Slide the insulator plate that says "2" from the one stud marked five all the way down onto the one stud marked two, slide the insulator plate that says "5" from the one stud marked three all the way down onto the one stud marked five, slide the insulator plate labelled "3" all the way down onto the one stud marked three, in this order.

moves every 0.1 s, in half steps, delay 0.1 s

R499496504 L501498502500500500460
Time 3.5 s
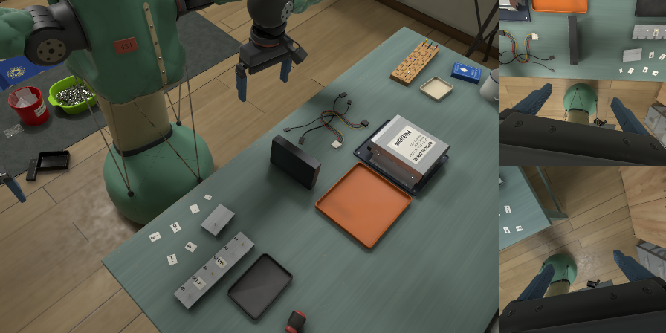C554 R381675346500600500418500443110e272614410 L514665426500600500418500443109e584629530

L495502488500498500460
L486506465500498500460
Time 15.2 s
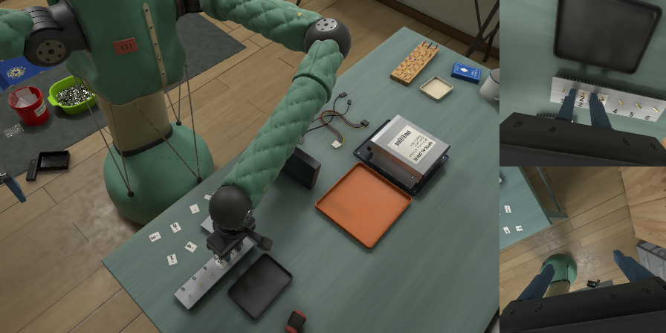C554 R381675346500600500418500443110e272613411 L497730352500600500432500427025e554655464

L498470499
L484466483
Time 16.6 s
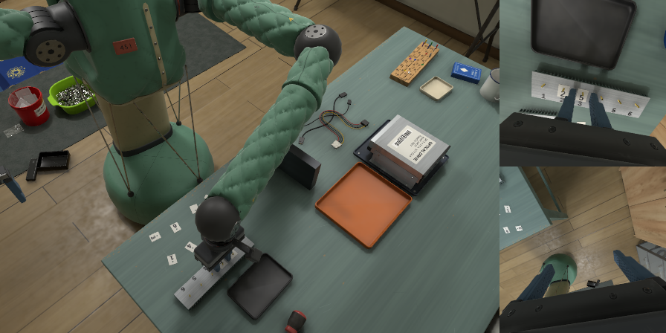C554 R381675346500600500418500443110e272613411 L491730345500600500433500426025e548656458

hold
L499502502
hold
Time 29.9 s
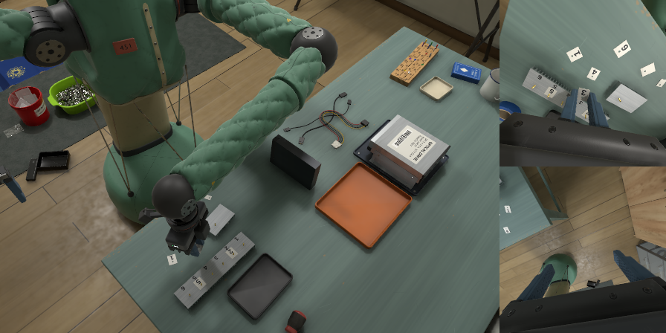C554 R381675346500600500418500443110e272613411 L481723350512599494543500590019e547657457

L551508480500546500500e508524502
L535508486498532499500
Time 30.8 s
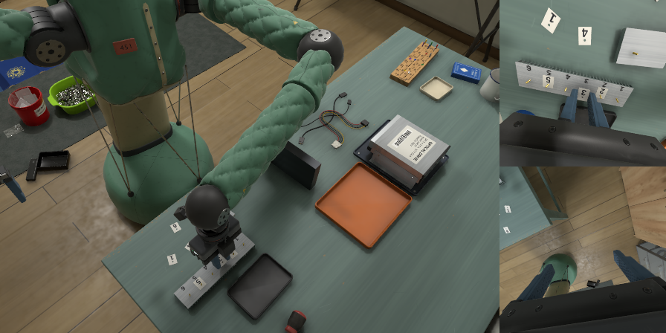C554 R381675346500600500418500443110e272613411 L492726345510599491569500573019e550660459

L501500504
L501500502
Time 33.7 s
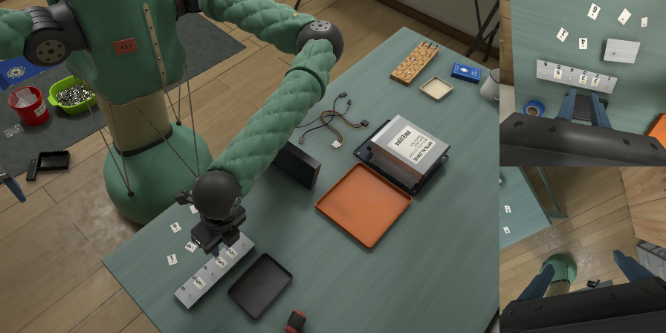C554 R381675346500600500418500443110e272613411 L492705345500600500569500573025e549652459

L501474502
L501488502
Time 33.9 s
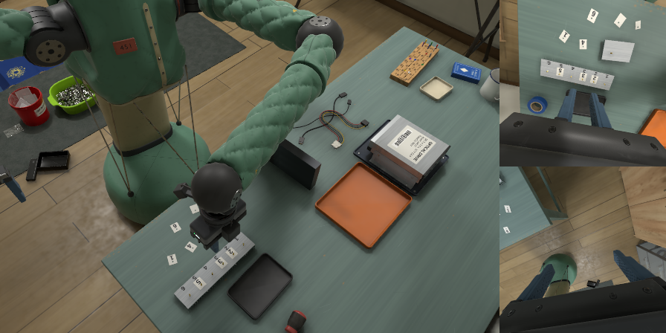C554 R381675346500600500418500443110e272613411 L492702345500600500569500573025e548651459

hold
hold
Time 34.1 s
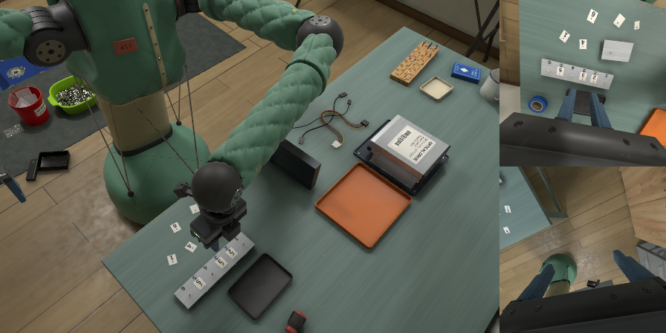C554 R381675346500600500418500443110e272613411 L492702345500600500569500573025e548651459

hold
hold
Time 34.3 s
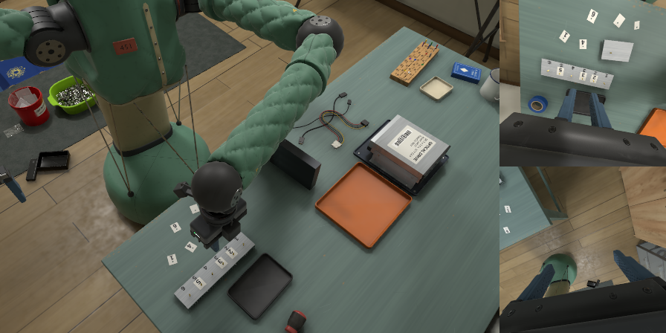C554 R381675346500600500418500443110e272613411 L492702345500600500569500573025e548651459

L499498502
hold
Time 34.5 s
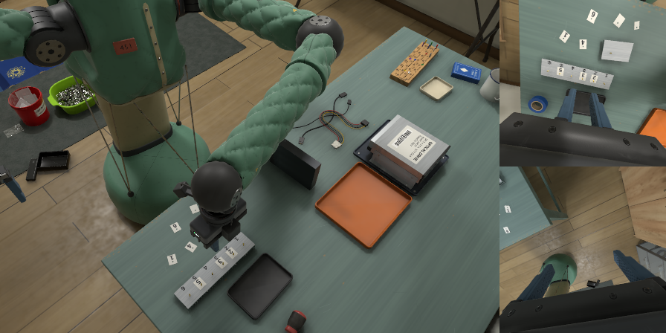C554 R381675346500600500418500443110e272613411 L492702345500600500569500573025e548651459

hold
hold
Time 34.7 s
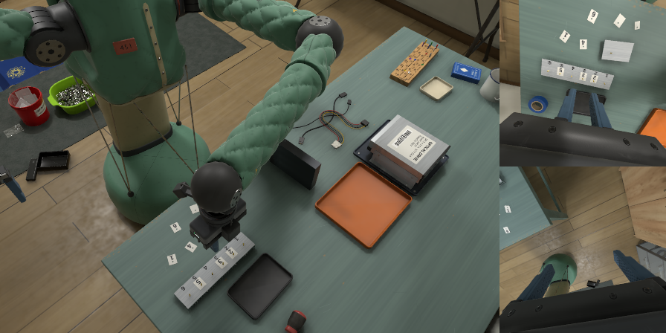C554 R381675346500600500418500443110e272613411 L492702345500600500569500572025e548651459

done
